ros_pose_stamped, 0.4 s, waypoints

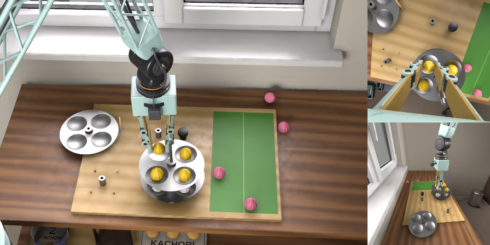R 453 -451 153, 0 0 -100, 11 -99 0, 37. Base. Camera -663 -647 1509, 66 7 -75, 8 -100 -2
pose: {position: {x: 0.4528, y: -0.4513, z: 0.1527}, orientation: {x: 0.998, y: 0.056, z: 0.000, w: 0.000}}
gripper: {position: 0.0369}
base: {forward: 0.0000, left: 0.0000, turn_left: 0.000}

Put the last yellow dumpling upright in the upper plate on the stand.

pose: {position: {x: 0.4530, y: -0.4516, z: 0.1351}, orientation: {x: 0.998, y: 0.057, z: 0.000, w: 0.000}}
gripper: {position: 0.0368}
base: {forward: 0.0000, left: 0.0004, turn_left: 0.000}
